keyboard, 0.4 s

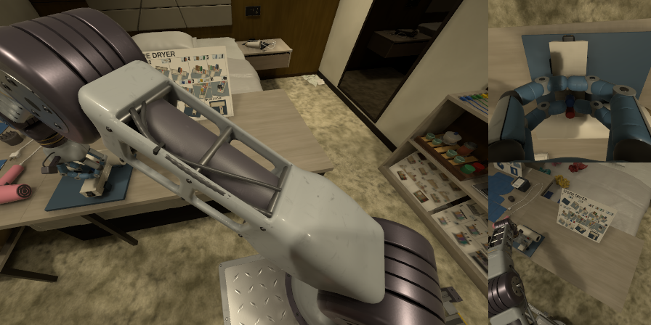R -494 483 344, -1 100 0, -98 -1 -18, 0, tips 19 -9 130, 18 5 130, -18 13 131, -18 -13 130. Base. Camera 559, 0 78 63, 100 0 0

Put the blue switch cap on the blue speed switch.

> z26 thumb 0 -12 2 index 0 16 2 middle 0 10 2 ring 0 -10 2
